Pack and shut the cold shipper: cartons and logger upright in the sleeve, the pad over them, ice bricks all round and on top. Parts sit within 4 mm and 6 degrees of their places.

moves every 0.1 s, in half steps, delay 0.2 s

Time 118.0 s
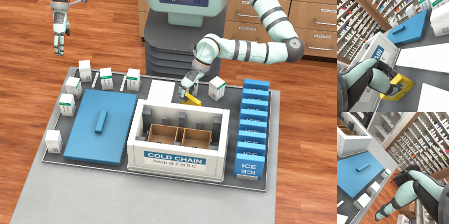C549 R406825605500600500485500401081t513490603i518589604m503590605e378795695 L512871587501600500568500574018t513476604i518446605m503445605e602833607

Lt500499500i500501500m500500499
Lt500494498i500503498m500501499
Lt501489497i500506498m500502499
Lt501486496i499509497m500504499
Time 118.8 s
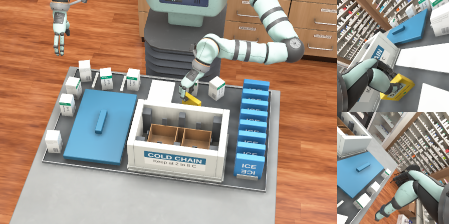C549 R406825605500600500485500401081t513490603i518589604m503590605e378795695 L512871587501600500568500574013t513474604i517448605m503448605e602833607

L503476503
L503450503
L501424501
L503406500
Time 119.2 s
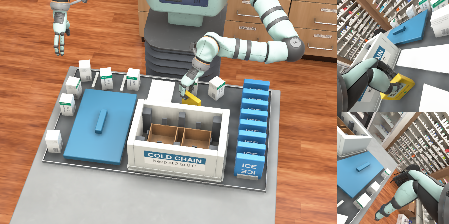C549 R406825605500600500485500401081t513490603i518589604m503590605e378795695 L512866587501600500568500574013t513474604i517449606m503448605e602830606

L503398500
L501396499500502500500
L498402486499512501500
L496414471497520500500
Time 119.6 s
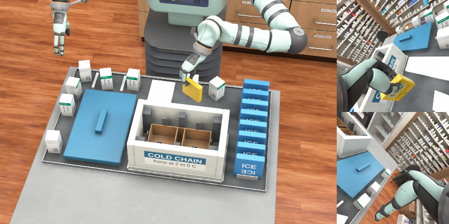C549 R406825605500600500485500401081t513490603i518589604m503590605e378795695 L512845586501600500568500573013t513474604i517449606m503448605e602815602

L496442460496528498500e489492494
L494470452494532500500
L494488449494534500500
L494494449494534500500
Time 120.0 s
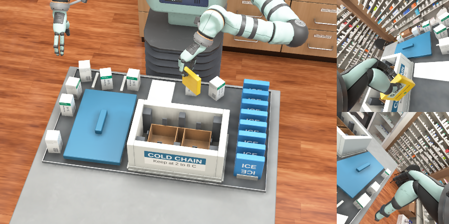C549 R406826605500600500485500401081t513490603i518589604m503590605e378796695 L511833578501600497581501558013t513474604i517449606m503448605e600811601

L494496452494536500500
L494496452493536498500
L494496452493534498500
L493494450494534497500
